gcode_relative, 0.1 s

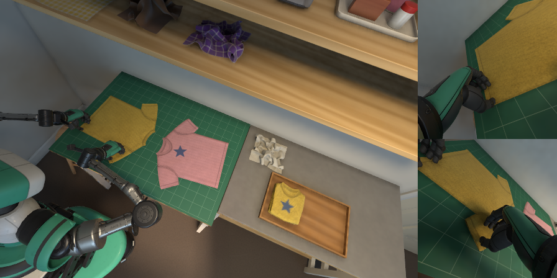R 494 -97 16, 1 1 -100, 100 4 1, 29, tips 15 25 124, 21 68 125, 4 70 125, -12 67 122, -28 69 109. L 568 134 15, 1 -1 -100, -100 -5 0, 30, tips 15 -24 124, 21 -70 125, 4 -69 125, -12 -68 122, -28 -70 109. Base. Camera 249 -604 1007, 48 10 -87, 40 -91 12

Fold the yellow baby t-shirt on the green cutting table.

T1 G91 G1 X1.5 Y0.5 Z-0.2 A0.0 B0.0 C0.0 S0.0
T1 M100 (thumb) 1.8 12.5 -6.4
T1 M100 (index) 0.0 -7.3 -2.5
T1 M100 (middle) 0.0 -4.3 -1.0
T2 G91 G1 X0.7 Y-0.1 Z-0.2 A0.0 B0.0 C0.0 S0.0
T2 M100 (thumb) 2.2 -14.0 -7.2
T2 M100 (index) -1.0 7.7 -3.0
T2 M100 (middle) 0.2 4.6 -1.3
